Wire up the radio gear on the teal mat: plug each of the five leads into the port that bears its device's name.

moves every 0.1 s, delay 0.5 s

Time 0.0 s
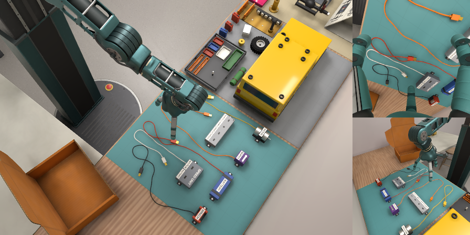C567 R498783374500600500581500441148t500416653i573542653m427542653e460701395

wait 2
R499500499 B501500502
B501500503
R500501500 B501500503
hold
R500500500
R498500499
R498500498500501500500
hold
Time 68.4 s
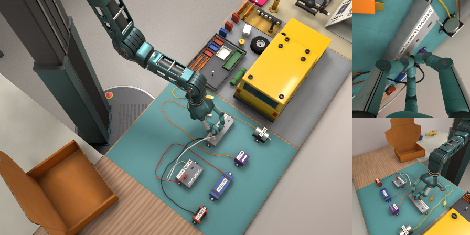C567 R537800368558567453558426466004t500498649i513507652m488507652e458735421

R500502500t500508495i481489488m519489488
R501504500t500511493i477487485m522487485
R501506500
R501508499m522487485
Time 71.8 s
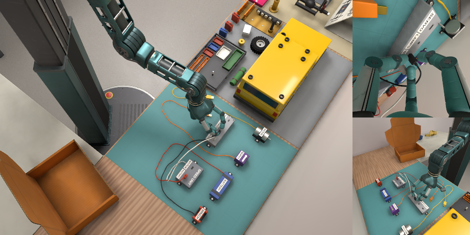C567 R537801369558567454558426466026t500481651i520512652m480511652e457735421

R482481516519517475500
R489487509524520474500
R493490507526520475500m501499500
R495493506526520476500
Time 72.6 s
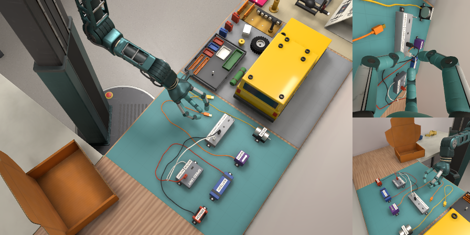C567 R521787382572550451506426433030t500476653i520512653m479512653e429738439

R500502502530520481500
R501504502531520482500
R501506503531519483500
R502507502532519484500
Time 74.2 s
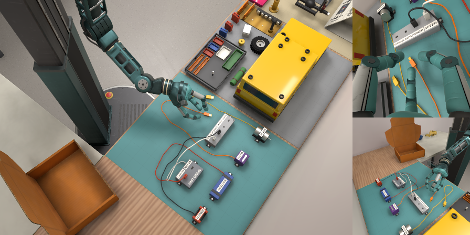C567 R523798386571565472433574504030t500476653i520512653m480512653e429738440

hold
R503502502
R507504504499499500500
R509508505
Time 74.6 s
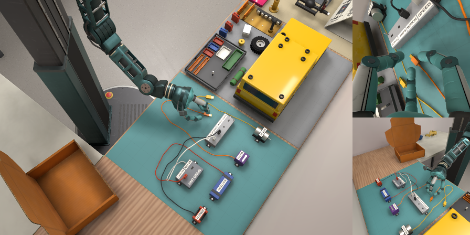C567 R524802387571567478436574520030t500476653i520512653m480512653e431738438

R508510504499499500500
R504511502500499500500
R501510501t500503500i497498500m503498500
R500508500t500505500i495497500m505497500
R500505500t500505500i495497500
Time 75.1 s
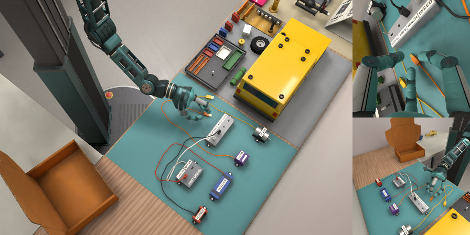C567 R526803388571567478436574519030t500476653i520512653m480512653e433738436

R501503500t500505500i494497500m505497500
R500503500t500505500i495497500m505497500
Rt500505500i494497500m505497500
Rt500505500i499499499m500500499
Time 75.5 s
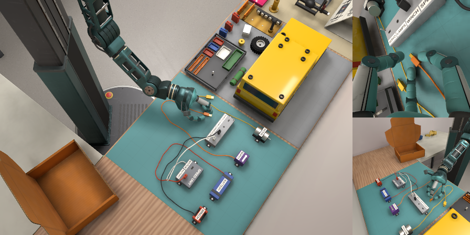C567 R528808389571567479436574518027t500478653i519511653m481511653e436738434

Rt500505500m500500499
Rt500505500
Rt500505500
Rt500505500
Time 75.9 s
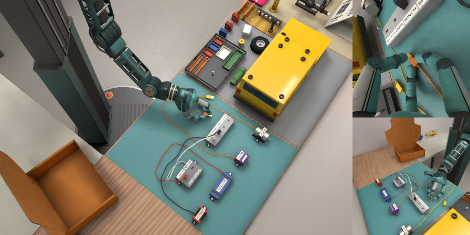C567 R528809389572566479436575518014t500485653i513508654m486508653e436738433

Rt500502499i495497498m503498499
Rt500504496i491495495m508496496
Rt500504496i489494494m510494495
R500501500
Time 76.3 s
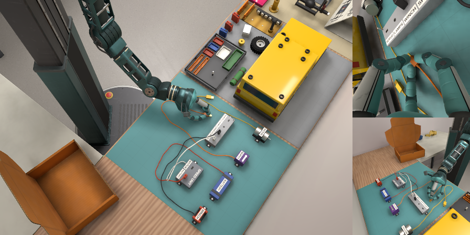C567 R528809389572566479436575518010t500491653i513508653m486508652e437738433

R500498500
R500494500
R500488500
R500485500
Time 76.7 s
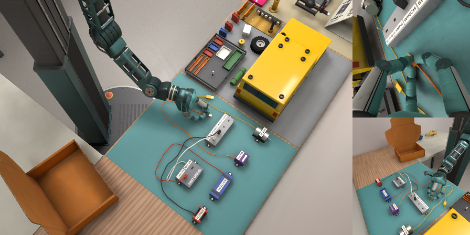C567 R528809389572567479436575518005t500496650i512507652m487508652e437738433

R500486500
R500487500
R500492500
hold
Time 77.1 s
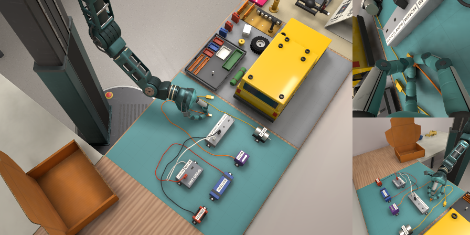C567 R528807389571567479436574518004t500497649i512507652m487507652e435738434

hold
hold
hold
hold
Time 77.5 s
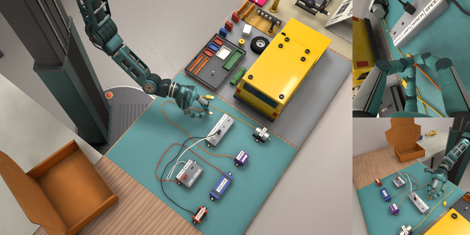C567 R528802389571567479436574518004t500497649i512507652m487507652e432738437

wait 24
R500499500499500500500
R501493500496498499500
R502486500490495499500
R504483499481490502500
R506484499473485504500
R508486498469481507500
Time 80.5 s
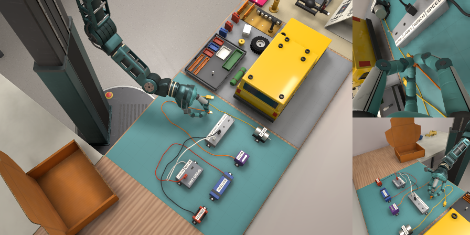C567 R528801389571567478436575518004t500497649i512507652m487507652e432738437

R509489498468480508500
R509491497468479509500
R509493497468479510500
R509494497468478512500
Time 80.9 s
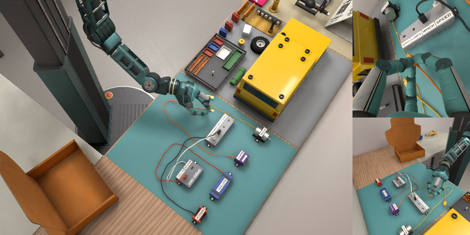C567 R529795388573562472434574491004t500497649i512507652m487507652e431738437

R509496498469478513500
R509497497470478513500
R509498497470478514500
R510498496471478515500
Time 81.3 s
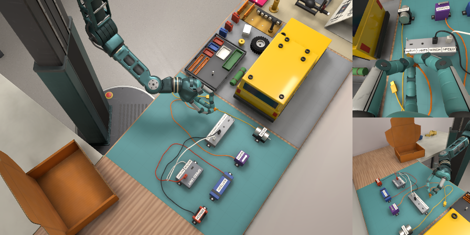C567 R533791387575557466436551443004t500497649i512507652m487507652e434738436

R510500497471478516500
R510500497471478517500
R510501497472478518500
R510501496473479519500
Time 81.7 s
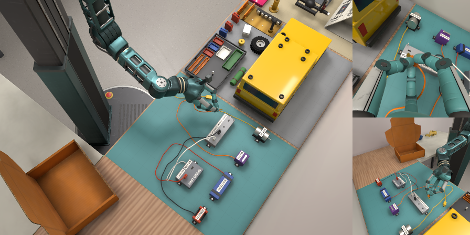C567 R537790386576555465453507412004t500497649i512507652m487507652e438738432

R510503496473479521500
R511504496473480522500
R511506497474481524500
R511508497476482525500
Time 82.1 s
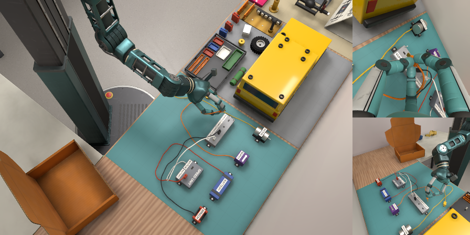C567 R541790385573558465486462408004t500497649i512507652m487507652e444738428

R510509496479484525500
R509511496485489521500
R506511496492493516500
R503508498497497509500
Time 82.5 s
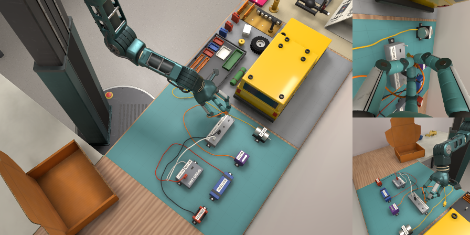C567 R545792383565565462526433430004t500497649i512507652m487507652e454736424

R501503499499499504500
hold
hold
hold
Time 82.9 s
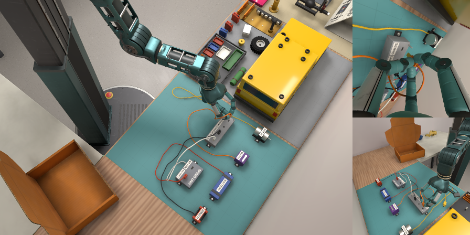C567 R548796382552573456556432453004t500497649i512507652m487507652e467732422

hold
hold
hold
hold
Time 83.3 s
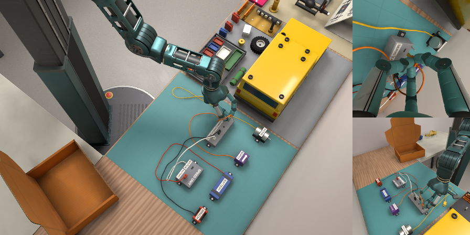C567 R548797381550575456559434454004t500497649i512507652m487507652e469731421

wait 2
R499502501501501500500
R499504501
R499506501
R500505500
R500505500
R500504500
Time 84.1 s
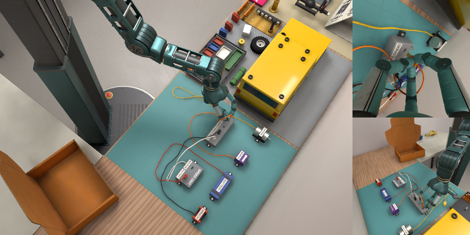C567 R548797381550575456559434454004t500497649i512507652m487507652e469731421

R500504500
R500503500
hold
hold
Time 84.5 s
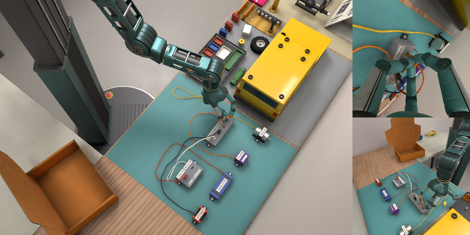C567 R548800382549575456559434453004t500497649i512507652m487507652e469731421

R500502500
R500503500t500504498i486492492m513492493
R500505499t500510494i479488486m521488487
R500506499t500511493i477487484m523487485
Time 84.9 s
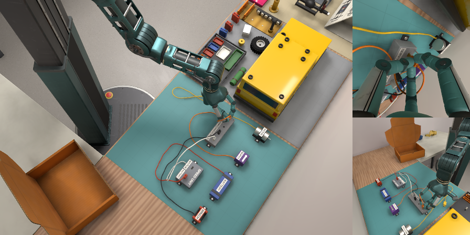C567 R548800382550575456559434453004t500497649i512507652m487507652e469731421

R500508499
R500509500
R500510500
R500510499
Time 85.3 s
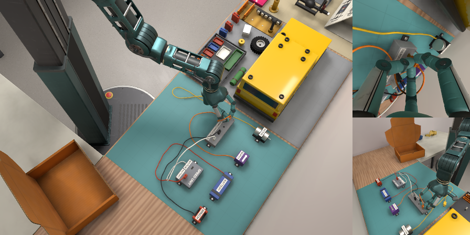C567 R548801382550575456558434453002t500500648i511507652m488507652e469731421

R500512499
R500514499
R500515499
R500516498
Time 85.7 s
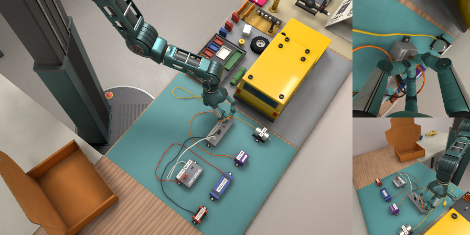C567 R548802381550574456558433453003t500502646i511506651m488507651e470731421

hold
hold
R500507499
R500504500
